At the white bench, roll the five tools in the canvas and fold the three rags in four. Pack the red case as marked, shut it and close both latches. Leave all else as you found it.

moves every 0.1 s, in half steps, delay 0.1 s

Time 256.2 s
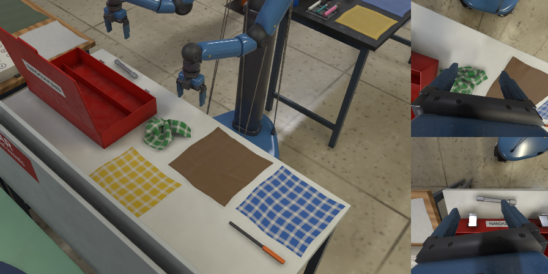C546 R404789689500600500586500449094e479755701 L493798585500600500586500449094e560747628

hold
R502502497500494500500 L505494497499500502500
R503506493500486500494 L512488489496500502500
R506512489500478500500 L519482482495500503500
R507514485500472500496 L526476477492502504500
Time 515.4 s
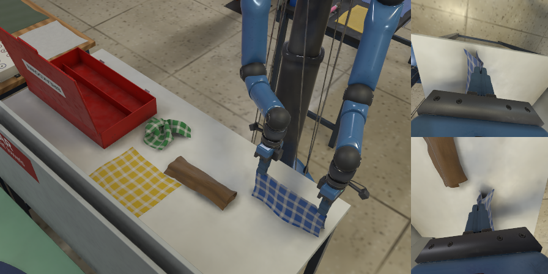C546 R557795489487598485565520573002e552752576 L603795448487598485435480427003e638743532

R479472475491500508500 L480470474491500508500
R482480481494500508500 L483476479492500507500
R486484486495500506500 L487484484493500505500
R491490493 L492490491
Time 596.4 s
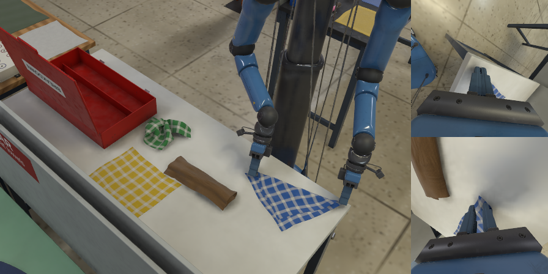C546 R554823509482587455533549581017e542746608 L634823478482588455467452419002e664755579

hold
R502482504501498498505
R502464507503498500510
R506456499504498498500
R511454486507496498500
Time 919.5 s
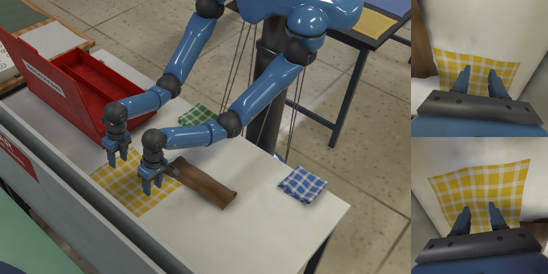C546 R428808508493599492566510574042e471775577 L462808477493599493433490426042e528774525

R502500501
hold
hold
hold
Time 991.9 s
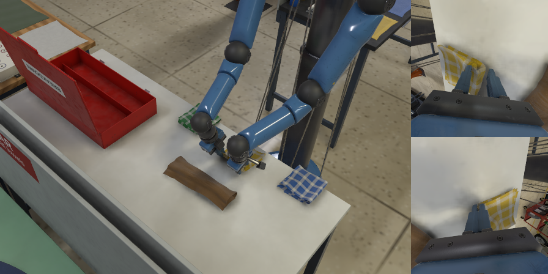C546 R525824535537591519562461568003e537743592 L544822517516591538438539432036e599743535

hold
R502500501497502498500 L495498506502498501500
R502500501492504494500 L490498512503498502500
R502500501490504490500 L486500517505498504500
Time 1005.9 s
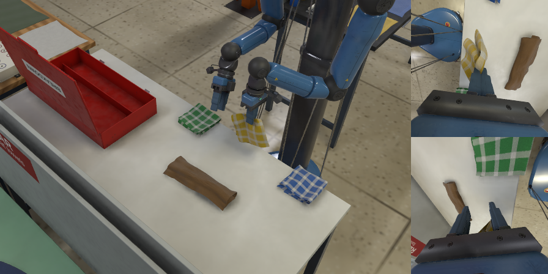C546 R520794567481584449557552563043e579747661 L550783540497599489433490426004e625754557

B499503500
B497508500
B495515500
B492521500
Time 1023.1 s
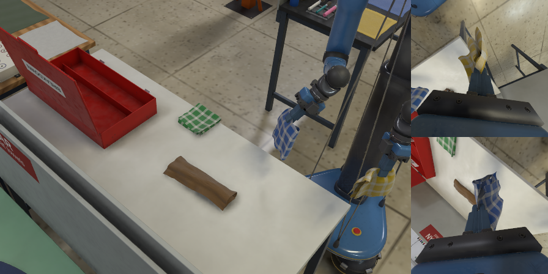C546 R581769527439579489579561496003e636755604 L647768467480595475516478404003e711755525

hold
hold
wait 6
B500499500
B501496500
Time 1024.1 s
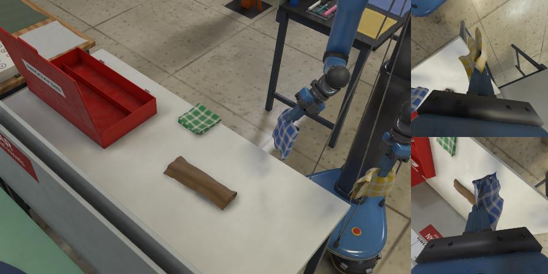C546 R581769527439579489579561496003e636755604 L647768467480595475516478404003e711755525

B502491500
R499500502498502499500 B503487500
B503482500
B504478500
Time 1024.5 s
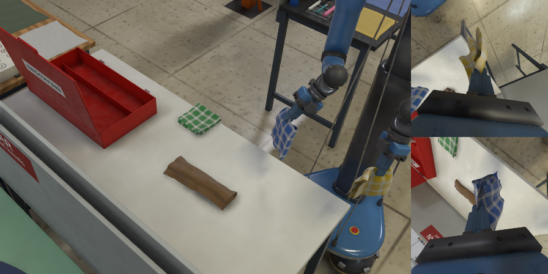C546 R578769528439579489579561495003e633755605 L645768468480595475516478404003e708755526

B505474500
B507470500
B507466500
B508463500
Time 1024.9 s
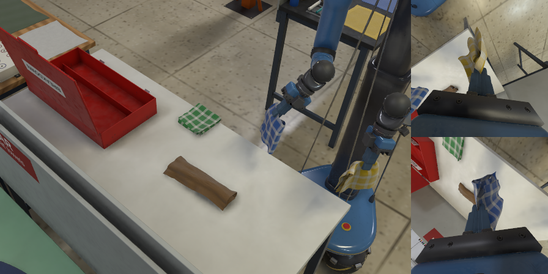C546 R568769535439579489580560495003e623755611 L635768474480595475516478404003e698755532

B508460500
B509456500
B510452500
B511449500
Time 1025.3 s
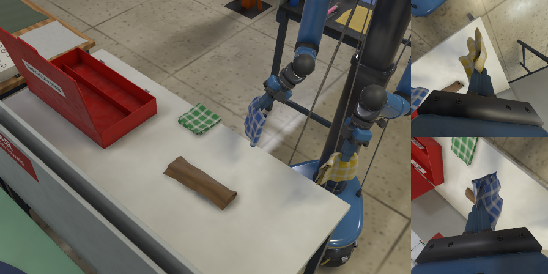C546 R552769544440579489580560495003e607755621 L619768483480595475516478404003e682755542

B511447500
B511444500
B512441500
R499500502 B513439500
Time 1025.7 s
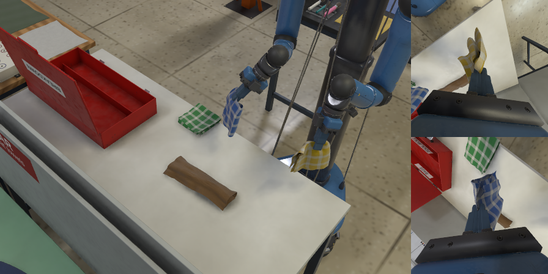C546 R531769556440579489580560495003e586755633 L598768496480595475516478404003e661755554

B513437500
B513435500
B513434500
B514433500
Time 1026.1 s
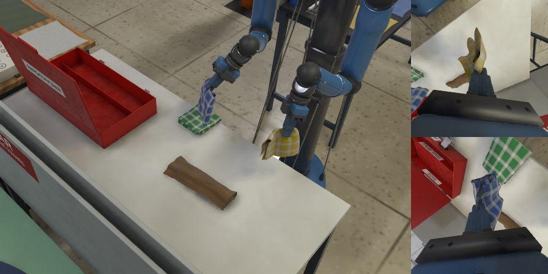C546 R506769571440579489580560495003e561755648 L573768510480595475516478404003e637755569

B514431500
B514430500
B514430500
B515430500
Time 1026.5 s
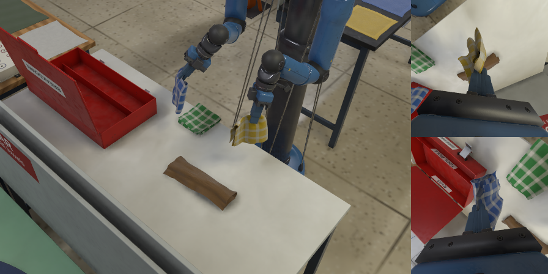C546 R479769587440579489580560495003e534755664 L546768526480595475516478404003e610755585

B515430500
B514431500
B514432500
B514432500
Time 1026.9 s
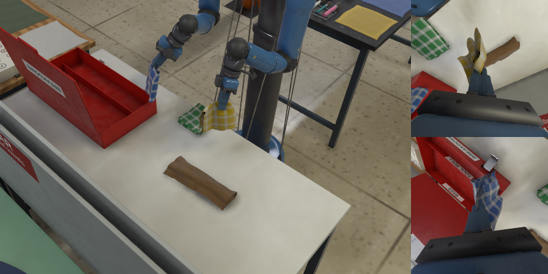C546 R451769603440579489580560495003e507755680 L518768543480595475516478404003e582755601

B514433500
B513434500
B513436500
B513438500
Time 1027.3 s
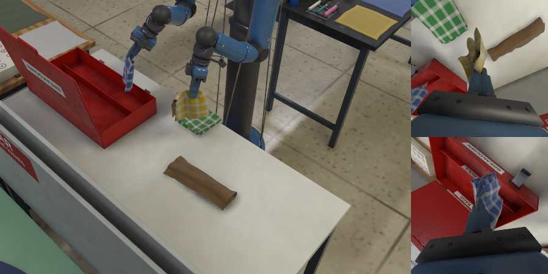C546 R425769619440579489580560495003e480755695 L491768558480595475516478404003e555755616

B512441500
B512443500
B511445500
B511448500
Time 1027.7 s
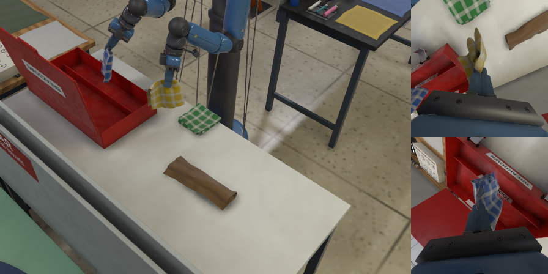C546 R401769633440579489580560495003e457755709 L468768572480595475516478404003e532755630

B510451500
B510454500
B509457500
B508461500
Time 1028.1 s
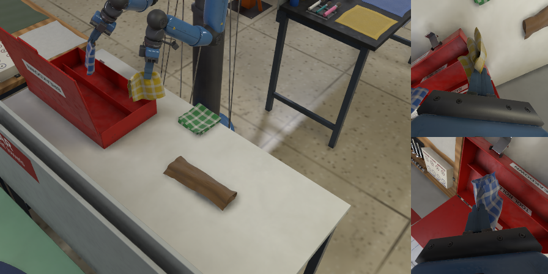C546 R381769644440579489580560495003e437755721 L448768584480595475516478404003e512755642

B507465500
B506468500
B505472500
B505476500
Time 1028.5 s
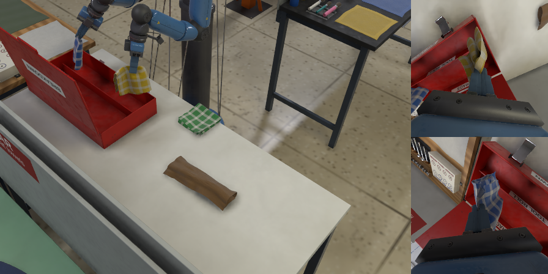C546 R367769653440579489580560495003e423755729 L434768592480595475516478404003e498755650

B504481500
B503485500
B502489500
B502493500
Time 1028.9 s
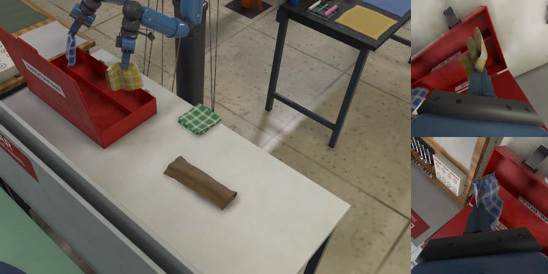C546 R359769658440579489580560495003e415755734 L425768597480595475516478404003e490755655

hold
hold
hold
hold
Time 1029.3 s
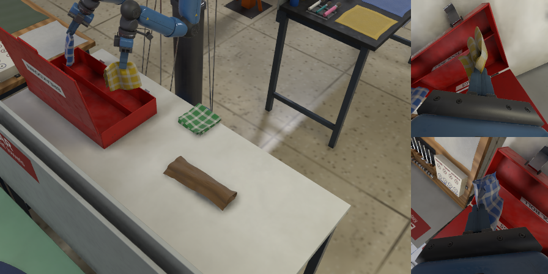C546 R357769658440579489580560495003e413755735 L424768598480595475516478404003e488755656

hold
hold
hold
hold
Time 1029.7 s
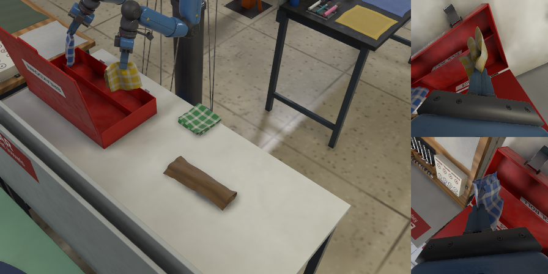C546 R358769658440579489580560495003e413755735 L424768598480595475516478404003e488755656

hold
hold
hold
hold
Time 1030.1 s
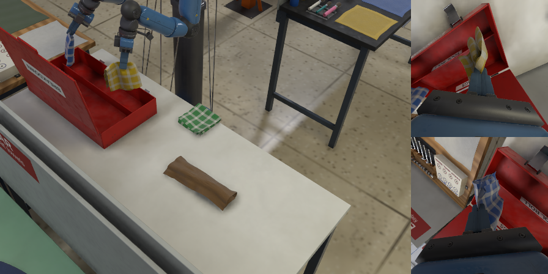C546 R358769658440579489580560495003e413755735 L424768598480595475516478404003e488755656

hold
hold
hold
hold
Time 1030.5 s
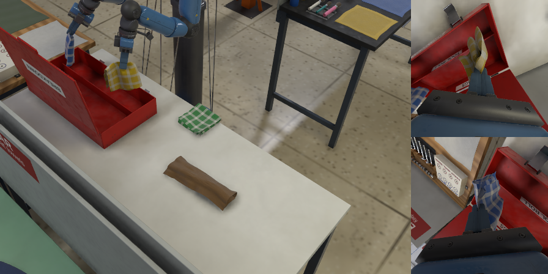C546 R357769658440579489580560495003e413755735 L424768598480595475516478404003e488755656

hold
hold
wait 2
R484500500498506499500
R470500499498512499500
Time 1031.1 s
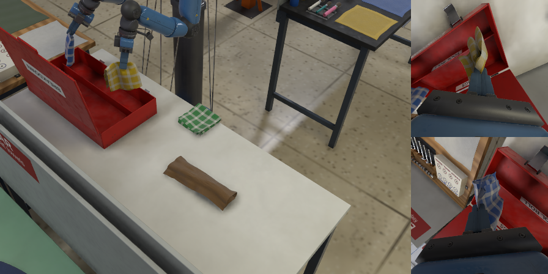C546 R357769658440579489580560494003e413755735 L424768598480595475516478404003e488755656

R457498499497518498500
R447498499497522498500
R444500499497524498500
R444500499496524499500
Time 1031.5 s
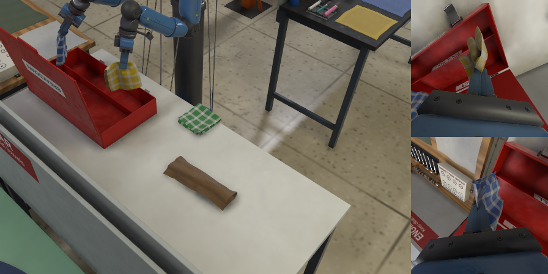C546 R347769658440580496579558482003e411755728 L424768598480595475516478404003e488755656

R446498498496524499500
R447500499497526498500
R447506499498528496500
R448510497498530496500
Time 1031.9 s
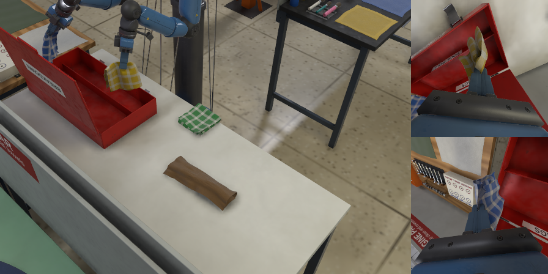C546 R335769658442581506575556465003e405754719 L424768598480595475516478404003e488755656

R450512496498530496500
R453514495499530494500
R460518496501528496500
R467526497501524496500
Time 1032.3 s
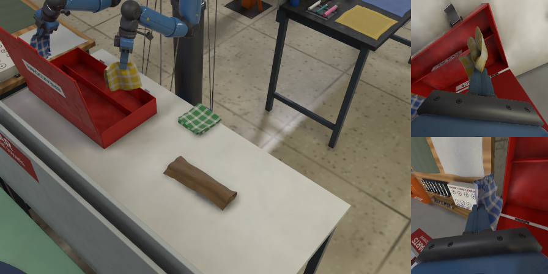C546 R323773657448584519567553448003e397751709 L424768598480595475516478404003e488755656

R480538497504516495500
R495548493505508494500
R509548489505504497500
R519542482506502499500
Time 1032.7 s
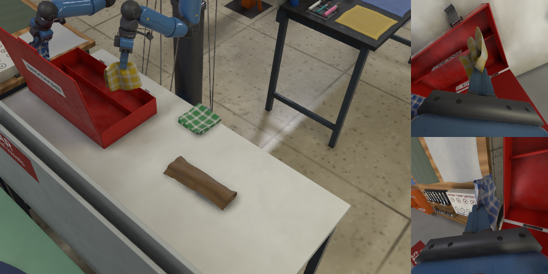C546 R320782656454585527563552443003e392749704 L424768598480595475516478404003e488755656

R527536476506502499500
R532532472507502501500
R534530471506502502500
R532532469504502501500
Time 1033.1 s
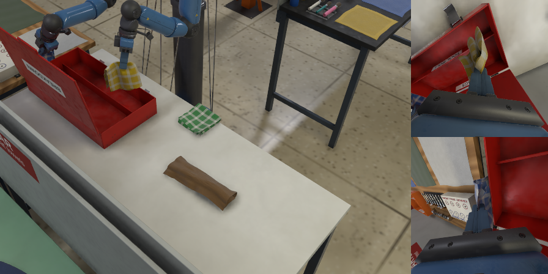C546 R326790650454583532562556445003e393748700 L424768598480595475516478404003e488755656

R531534471504502501500
R531532474503500502500
R531532474503500502500
R532534472503500502500
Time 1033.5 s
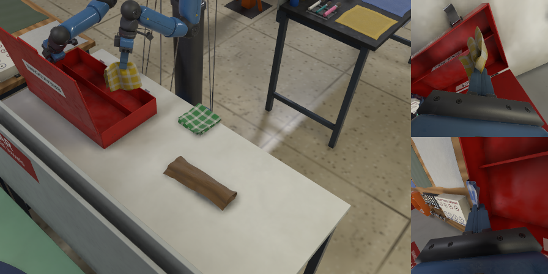C546 R333798644453581536560559446003e395746696 L424768598480595475516478404003e488755656

R531536471
R531538474500500500500
R531538474
R530538475
